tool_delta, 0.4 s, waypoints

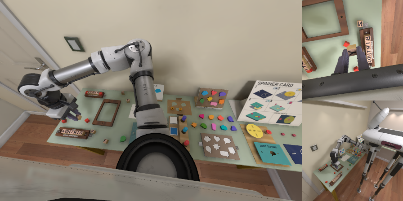R -385 469 237, 1 100 0, -6 0 -100, 20. Base. Head 7 54. Camera 608, 0 81 58, 100 0 0

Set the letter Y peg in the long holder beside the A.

R391537527500499500480 B500500500
